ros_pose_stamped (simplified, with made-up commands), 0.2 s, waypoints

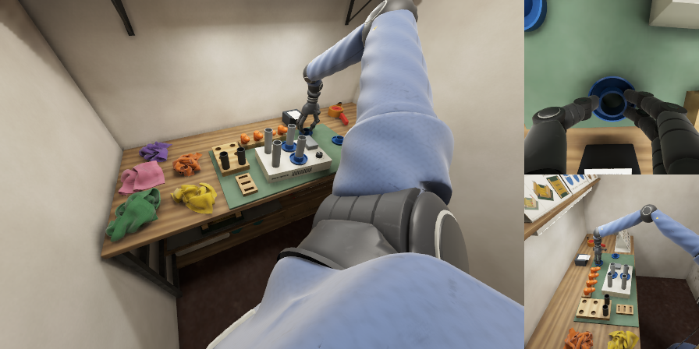R 611 -997 48, 0 0 -100, 46 89 0, 38, tips 0 -31 176, 15 29 178, -15 30 178. Base. Head -46 44. Camera 112 -69 629, 50 -51 -70, -72 -70 0
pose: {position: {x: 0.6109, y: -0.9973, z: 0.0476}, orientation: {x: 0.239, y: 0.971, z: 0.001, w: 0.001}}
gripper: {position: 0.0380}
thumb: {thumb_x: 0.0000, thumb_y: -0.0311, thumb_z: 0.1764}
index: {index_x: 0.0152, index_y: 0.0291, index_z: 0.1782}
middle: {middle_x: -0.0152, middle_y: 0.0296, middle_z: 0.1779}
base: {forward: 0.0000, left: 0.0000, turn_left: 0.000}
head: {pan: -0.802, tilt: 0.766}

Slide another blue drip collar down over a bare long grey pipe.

pose: {position: {x: 0.6115, y: -0.9973, z: 0.0696}, orientation: {x: 0.239, y: 0.971, z: 0.001, w: 0.001}}
gripper: {position: 0.0232}
thumb: {thumb_x: 0.0000, thumb_y: -0.0161, thumb_z: 0.1717}
index: {index_x: 0.0152, index_y: 0.0164, index_z: 0.1742}
middle: {middle_x: -0.0152, middle_y: 0.0175, middle_z: 0.1749}
